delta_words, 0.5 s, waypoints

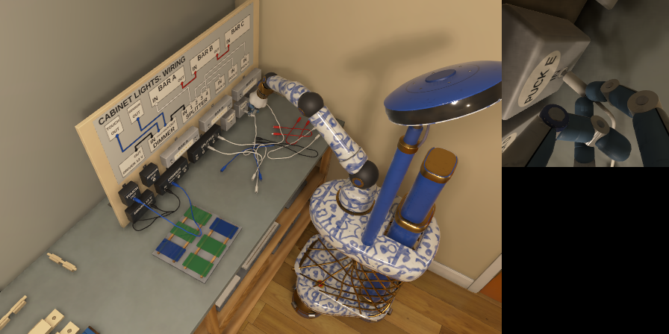R -10 1305 1491, -38 90 21, 78 43 -45, 14, tips 0 28 101, 9 4 146, -7 3 143. Base. Camera 1360, 0 76 65, 100 0 0

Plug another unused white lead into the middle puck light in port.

R left 16 up 3 away 9 tipaway 0 close 10t500500502i488497495m517492487 B500500500
